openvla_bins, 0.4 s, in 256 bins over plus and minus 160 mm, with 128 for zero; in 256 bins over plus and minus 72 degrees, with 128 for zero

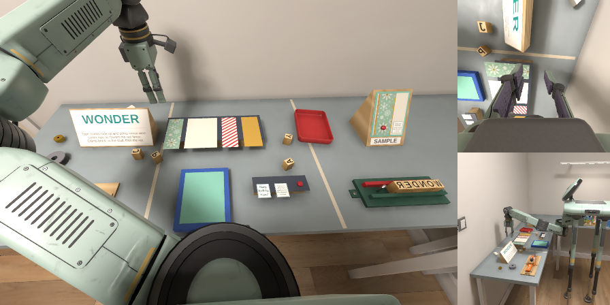R -214 -180 542, 0 60 80, -13 -79 60, 39. Base. Head -3 52. Camera 460, 0 -62 -79

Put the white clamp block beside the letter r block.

48 102 146 128 101 93 84 128 128 128 128 128
